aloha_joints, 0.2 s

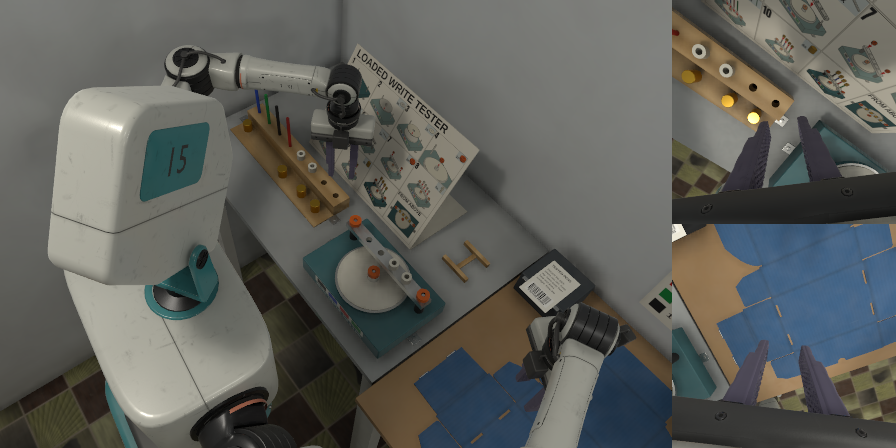R joints 123 53 -119 87 -71 89 -126, 497 -349 1040, 0 1 -100, -43 -90 -1, 40. L joints 99 46 -97 88 -83 89 -89, 515 266 972, 1 -1 -100, 76 -65 1, 36. Torso joints 369. Base. Camera 41 -422 1997, 31 46 -83, 85 -53 2
[1.734, 0.809, -1.694, 1.539, -1.456, 1.560, -1.557, 0.28, 2.143, 0.928, -2.072, 1.514, -1.233, 1.556, -2.192, 0.31, 0.369, 0.000, 0.000, 0.000]

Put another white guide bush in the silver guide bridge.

[1.720, 0.906, -1.733, 1.539, -1.478, 1.525, -1.655, 0.28, 2.143, 0.927, -2.072, 1.514, -1.234, 1.557, -2.192, 0.31, 0.369, 0.000, 0.000, 0.000]
